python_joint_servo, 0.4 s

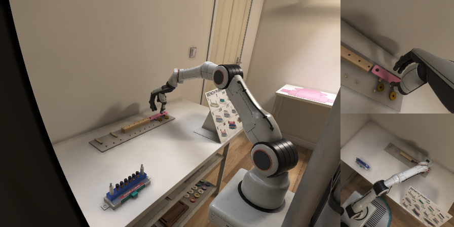R joints 22 48 61 10 44 -47, 835 -236 866, 0 0 -100, 100 0 0, 44, tips 21 34 177, 34 99 178, 9 99 178, -14 57 93, -30 55 84. Torso joints 423. Base. Camera -19 693 1406, 57 -71 -41, -76 -65 7
arm.servo_j([0.383, 0.830, 1.070, 0.178, 0.769, -0.815])
arm.gripper.move(0.044)
arm.move_thumb(0.021, 0.034, 0.177)
arm.move_index(0.034, 0.099, 0.178)
arm.move_middle(0.009, 0.099, 0.178)
arm.move_ring(-0.014, 0.057, 0.093)
arm.move_little(-0.030, 0.055, 0.084)
torso.move(0.423)
base.move(0.000, 0.000, 0.000)

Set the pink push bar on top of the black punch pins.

arm.servo_j([0.381, 0.833, 1.075, 0.183, 0.759, -0.814])
arm.gripper.move(0.043)
arm.move_index(0.034, 0.098, 0.178)
arm.move_middle(0.009, 0.098, 0.178)
